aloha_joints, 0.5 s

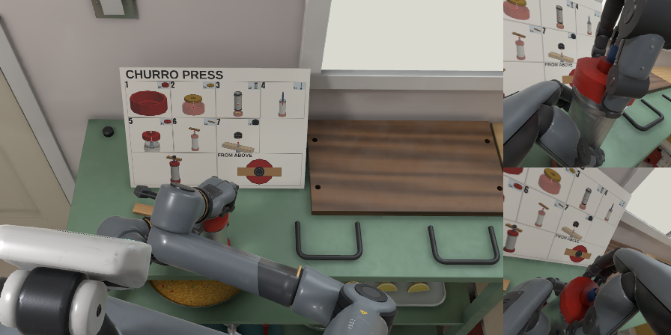R joints 43 20 -74 107 10 -103 101, 471 56 173, 0 0 -100, 95 -30 0, 66, tips 17 4 124, 27 86 125, 6 87 125, -13 42 57. L joints -11 24 -29 109 38 -29 38, 470 52 76, 4 -79 -62, -100 -5 0, 47, tips 17 -15 123, 26 -76 125, 6 -80 125, -14 -43 56. Torso joints 778. Base. Camera -59 -193 1223, 52 17 -84, 31 -95 0
[-0.198, 0.415, -0.514, 1.905, 0.667, -0.514, 0.655, 0.49, 0.017, -0.015, 0.123, 0.026, -0.076, 0.125, 0.006, -0.080, 0.125, -0.014, -0.043, 0.056, 0.757, 0.344, -1.291, 1.869, 0.174, -1.799, 1.756, 0.69, 0.017, 0.004, 0.124, 0.027, 0.086, 0.125, 0.006, 0.087, 0.125, -0.013, 0.042, 0.057, 0.778, 0.000, 0.000, 0.000]

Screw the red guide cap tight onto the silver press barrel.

[-0.197, 0.419, -0.512, 1.903, 0.675, -0.514, 0.654, 0.33, 0.018, -0.038, 0.120, 0.027, -0.065, 0.123, 0.004, -0.066, 0.122, -0.013, -0.042, 0.057, 0.838, 0.664, -1.346, 2.037, 0.364, -1.168, 1.113, 0.85, 0.016, -0.004, 0.124, 0.028, 0.095, 0.125, 0.006, 0.095, 0.125, -0.013, 0.041, 0.062, 0.779, 0.000, 0.000, 0.000]
